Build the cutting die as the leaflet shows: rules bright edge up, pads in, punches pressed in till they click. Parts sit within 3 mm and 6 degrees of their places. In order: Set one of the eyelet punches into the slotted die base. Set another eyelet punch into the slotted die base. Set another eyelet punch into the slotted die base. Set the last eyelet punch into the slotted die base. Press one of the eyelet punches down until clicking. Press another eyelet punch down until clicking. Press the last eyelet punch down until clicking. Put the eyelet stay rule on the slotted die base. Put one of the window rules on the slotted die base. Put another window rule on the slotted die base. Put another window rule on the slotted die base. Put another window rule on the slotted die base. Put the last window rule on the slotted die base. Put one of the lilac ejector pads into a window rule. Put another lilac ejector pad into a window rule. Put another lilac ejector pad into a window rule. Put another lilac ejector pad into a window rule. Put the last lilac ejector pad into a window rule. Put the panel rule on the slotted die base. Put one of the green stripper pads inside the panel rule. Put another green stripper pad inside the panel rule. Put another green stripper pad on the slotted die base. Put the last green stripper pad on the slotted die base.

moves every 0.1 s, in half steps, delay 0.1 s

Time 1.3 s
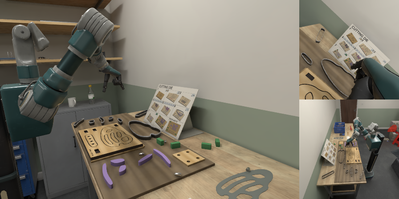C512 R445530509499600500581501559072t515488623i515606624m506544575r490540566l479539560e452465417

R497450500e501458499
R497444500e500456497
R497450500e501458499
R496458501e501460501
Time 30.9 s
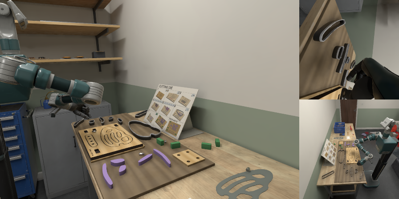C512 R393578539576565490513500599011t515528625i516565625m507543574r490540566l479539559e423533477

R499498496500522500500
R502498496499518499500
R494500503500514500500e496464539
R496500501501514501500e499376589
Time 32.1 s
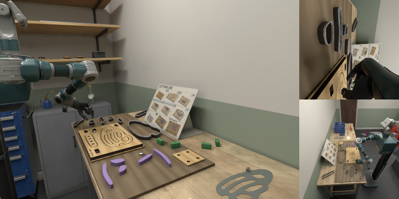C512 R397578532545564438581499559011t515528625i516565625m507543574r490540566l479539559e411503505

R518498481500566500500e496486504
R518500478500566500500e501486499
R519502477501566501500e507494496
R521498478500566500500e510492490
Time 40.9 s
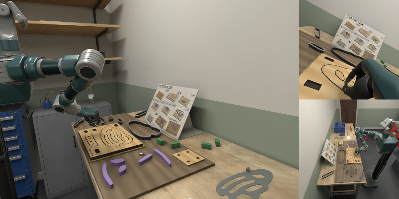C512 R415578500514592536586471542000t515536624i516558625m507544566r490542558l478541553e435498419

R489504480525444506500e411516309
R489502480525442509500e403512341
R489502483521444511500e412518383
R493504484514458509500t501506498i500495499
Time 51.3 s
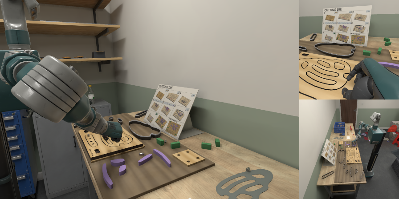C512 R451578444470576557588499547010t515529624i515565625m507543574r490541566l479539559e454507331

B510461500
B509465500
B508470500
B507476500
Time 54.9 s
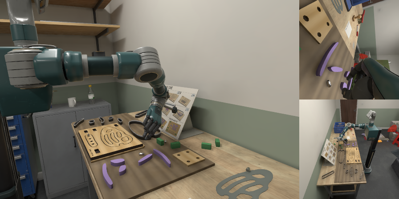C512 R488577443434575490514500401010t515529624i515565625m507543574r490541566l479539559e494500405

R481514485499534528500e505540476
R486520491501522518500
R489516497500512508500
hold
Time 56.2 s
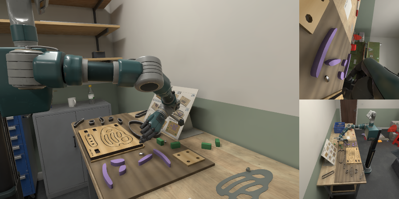C512 R484580442424564503495500400010t515529624i515565625m507543574r490541566l479539559e494506401

R499530499501504501500
R499544499501506501500
R497546500
R497540500500502500500
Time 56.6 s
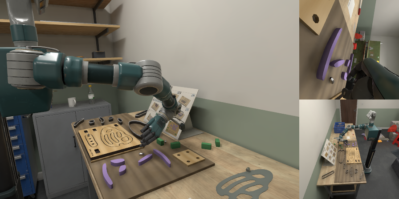C512 R485587441423564506492500400011t515528624i515565625m507544574r490541566l479539559e493512402

R497528500
R496516498
hold
hold
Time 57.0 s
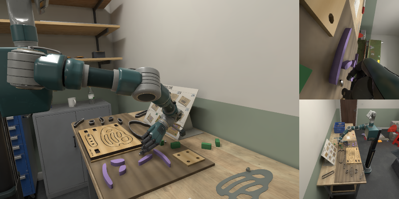C512 R485593441423563507492500400011t515528624i515565625m507544574r490541566l479539559e492515403

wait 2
R499502501
R499506501
R497508500
R496510501
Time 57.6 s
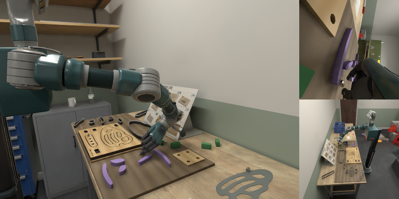C512 R485593441423564507492500400011t515528624i515565625m507544574r490541566l479539559e492516403

R496510501
R497508500
R497506500
R497506500
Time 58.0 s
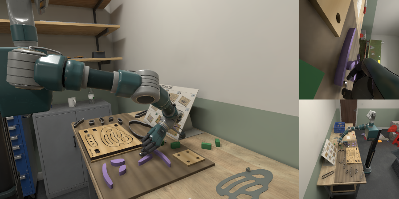C512 R485596441423563507492500400011t515528624i515565625m507544574r490541566l479539559e492518404

R497506500
R497506500
R497498500
hold
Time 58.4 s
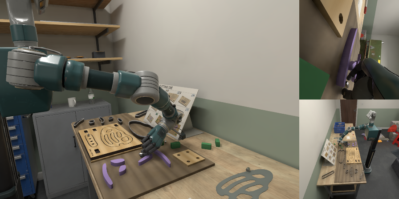C512 R485596442423564507492500400011t514528624i515566625m507544574r490541566l479539559e491518404

hold
Ri500499500
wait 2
Rt500504500i500497500
Ri500496500
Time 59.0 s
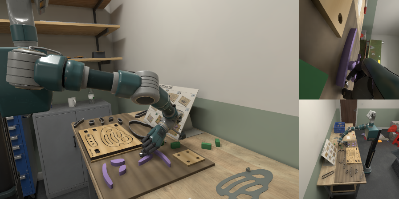C512 R485596441423564507492500400010t515529624i515565625m507544574r490541566l479539559e491518404

Rt500504500i500495500
Rt500504500i500495500
Rt500504500i500495500
R496498501t500504500i500495500
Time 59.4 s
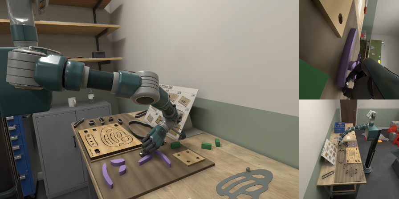C512 R485596441423564507492500400002t515534624i516559626m507544574r490541566l479539559e491518404

Rt500499500i500497500
Rt501504499i501495498r500500499
Rt501505498i501495498m500500497r500500497l500500498
Rt501507498i501495498
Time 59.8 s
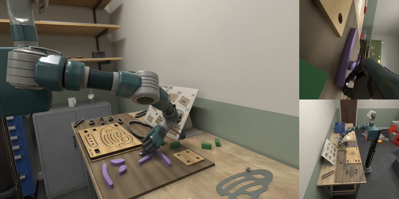C512 R485596442423564507492500400001t515534624i516557625m507544573r490541565l479539559e491518404

Rm500500497r500500497l500500497
Rm500500497r500500497
Rm500500497l500501498
Rm500500497r500501498l500501498
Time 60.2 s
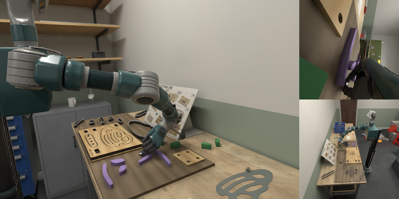C512 R485596442423564507492500400001t515535624i516557625m507544569r490541561l479539556e491518404

hold
hold
R497470500
R497438503499498499500t500505499
R494414514497488491500
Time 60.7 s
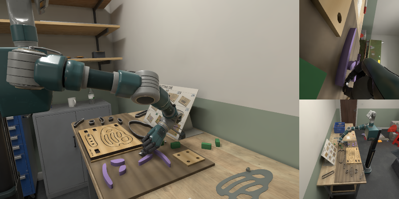C512 R485592442423564506492500400001t515535624i516557625m507544567r490541560l478540554e493514402

R486414529495476483500m500500501
R481440548495462474500t501505499e488442558
R477474557494452470500e473460583
R477492560495448466500e465468588
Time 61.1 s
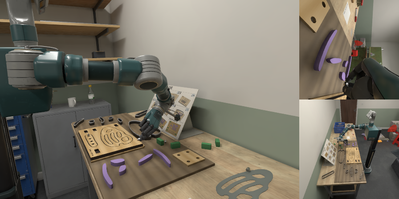C512 R483578448434574489513497401001t515535624i516557625m507544568r490541560l478540554e491502412

R475496559500446465500
R474496554504444463500
R471498551505444465500e470492550
R470496550510444466500
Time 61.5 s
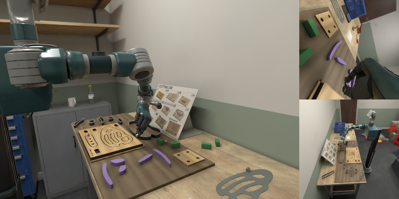C512 R479578459464588469549489414001t515534625i516557625m507544568r490541560l478540554e484497426

R465498547514444468500
R458498542518444469500
R452500537519442471500
R447500531524442472500
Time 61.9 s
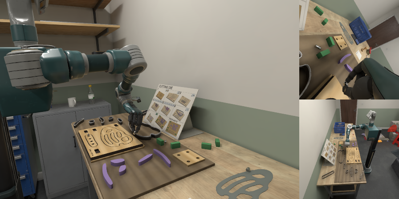C512 R473578469498596471577483439001t515534625i516557625m507544568r490541560l478540554e477492434

R441498528526442475500
R437498523526442478500t501507498m500500499
R430500519528440480500i501494499r499500499
R424502516529440484500m500500498
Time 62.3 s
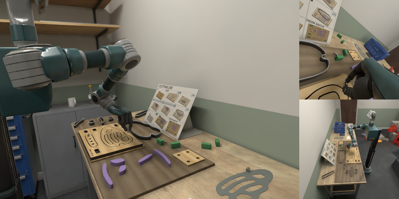C512 R463578474521597491592477468001t515535624i516557625m507544568r490541560l478540554e473488439

R420502512532438487500l500501499
R418502509533438491500
R412502506533438494500
R412504503534438498500e560666435
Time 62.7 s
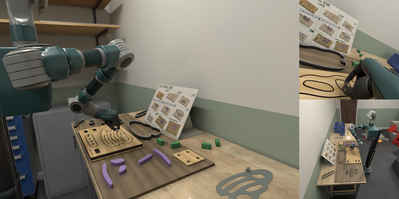C512 R444579479526592529595470511001t515535624i516557626m507544566r490541559l478541554e468493444

R409504503535436500500e573712391
R417504499535438503500e543650408
R412506503534436504500e516568444
R413522507531438507500e514552448
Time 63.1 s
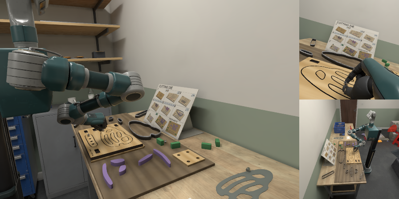C512 R425578481504581558582464544001t515535624i516557626m507544566r490541559l478541553e478524428

R428534508527446508500e515556440
R458546501517466506500e509556442
R483550499507484502500e502550452
R497536500e501532469
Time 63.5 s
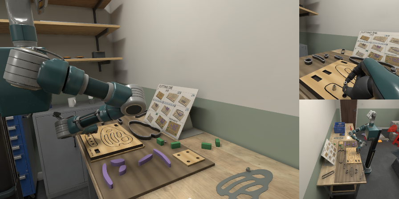C512 R411585482480570568567460562001t515535624i516557626m507544566r490541559l478541553e479535417

Rt500505499
Ri500495498m500500501l501499500
Rl501499501
Rr500500501
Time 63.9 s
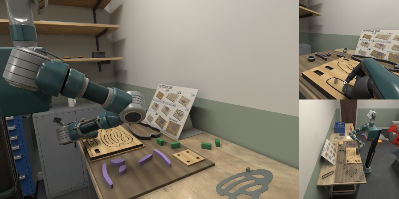C512 R411588482479570568566459563001t515535625i516557626m507544567r490541559l478541554e479537415

Rt501505498m500500501
hold
R499502501
hold
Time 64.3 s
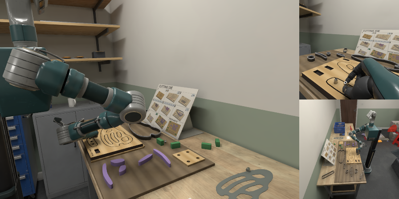C512 R411588482479570568566459563001t515535624i516557626m507544568r490541560l479540554e479537415

hold
hold
hold
R497498500500500503500e506504486
R497498497e506510478
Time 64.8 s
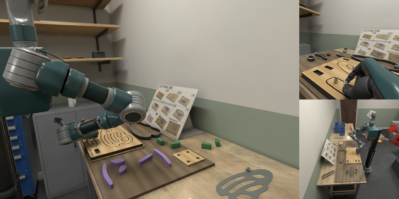C512 R411588482479570568567460563001t515535624i516557626m507544568r490541560l479540554e479537414

R497502497e504514477
R497504500e502514479
R497506500e501516477
R497506500499500501500e502514479
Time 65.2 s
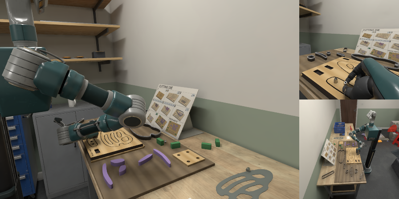C512 R411588482478570568567460563001t515535624i516557626m507544568r490541560l479540554e479541410

Re501514480
R497502500496500504500e502510479
R497500500494498505500e502508479
R497500500493500507500e505506479
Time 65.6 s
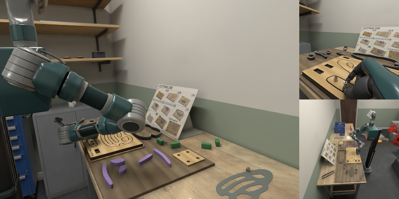C512 R411589482477571566568463564001t515535624i516557626m507544568r490541560l479540554e479543407

R499502501490500510500e505504479
R498500504491500511500
R499500501
R497500500501500499500
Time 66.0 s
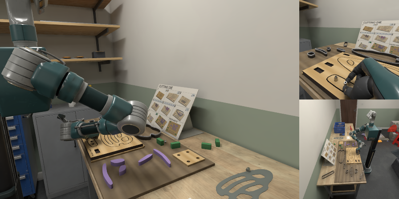C512 R411589482472573562570472566001t515535624i516558626m507544568r490541560l479540554e480544403

hold
hold
hold
hold
hold
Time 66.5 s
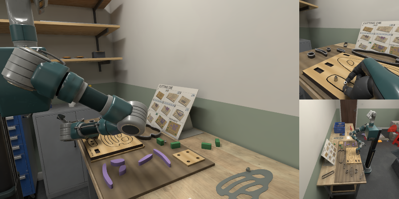C512 R411589482472573563570470565001t515535624i516558626m507544568r490541560l479540554e480544403

R497500500499500501500
R497500503496500504500e503500492
R497500503491500508500e502506482
R500500503487500512500e505504479
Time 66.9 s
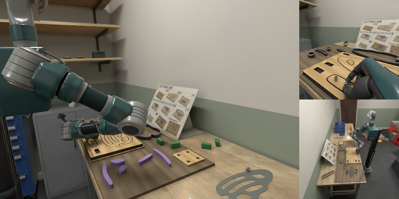C512 R411589482470574561570474566001t515535624i516558626m507544568r490541560l479540554e480544401

R503502503484500515500
R503502506482500519500
R504502507482500519500
R504502507482500519500
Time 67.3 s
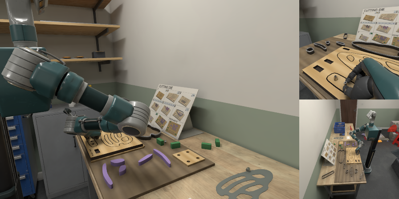C512 R412589483460576551573492568001t515535624i516558626m507544568r490541560l479540554e482542399

R501502504485500514500e513476505
R500500503493500507500
hold
hold
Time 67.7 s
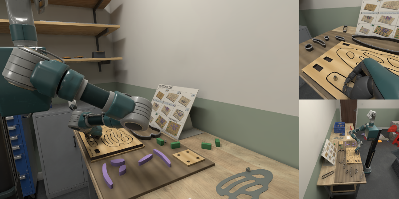C512 R412590483455576546573501569001t515535624i516558626m507544568r490541560l479540554e484539400

hold
Rt500502500i500497499
Rt500501500i500499500
Rt500499500i500501500
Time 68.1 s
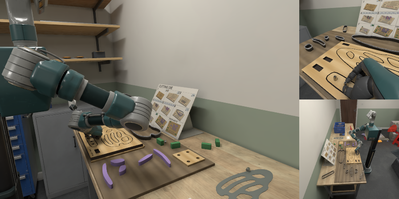C512 R412589483455576546573501569002t515534624i516558626m507544568r490541560l479540554e484539400

Rt500499500i500502500
Rt500498500i500502500
Rt500497500i499503500
Rt500496500i499506500m500500502r500500502l500500502
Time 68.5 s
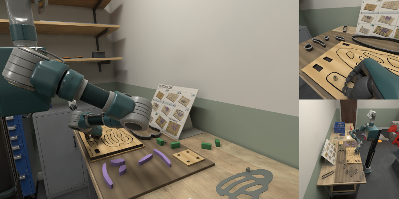C512 R412589483455576546573501569005t515532624i516560626m507544568r490541560l479540554e484539400

Rr500499503l500499503
Rm499500502r500498503
Rm499500502r500499503l501499503
Rm500500502
Rm500500502r500500502
